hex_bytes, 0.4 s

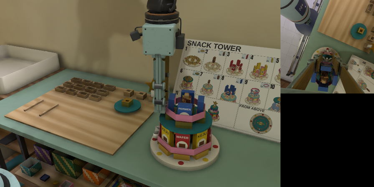R 50 388 711, 0 100 0, 24 0 97, 47. Camera 551, -2 45 89, 100 4 0

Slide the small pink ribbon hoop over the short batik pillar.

7FC80080E800800800BE0
